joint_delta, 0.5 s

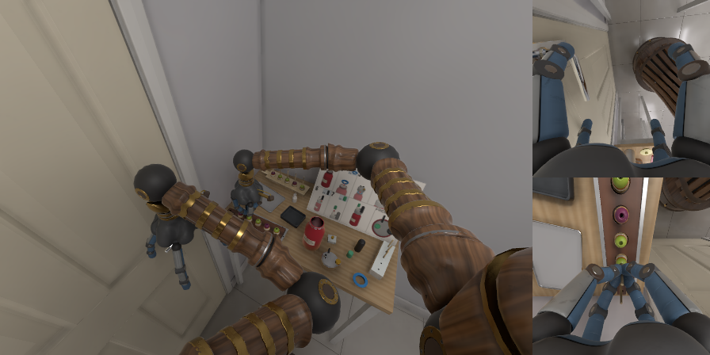R joints 27 81 -102 92 80 -78 -28, 686 -45 83, -1 1 -100, -9 100 1, 2, tips 0 -9 179, 10 0 179, 0 13 180, -11 1 179. L joints 105 -63 -98 137 -76 -115 33, 471 160 221, 0 0 -100, 0 -100 0, 195, tips 0 110 179, 110 0 179, 0 -110 179, -110 0 179. Torso joints 411. Base. Camera 118 -18 811, 72 -14 -68, -19 -98 0

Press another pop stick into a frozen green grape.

R499505498502505502502529t500483500i516500500m500514499r485499500 L499500501501501500500500 T501 B500500500
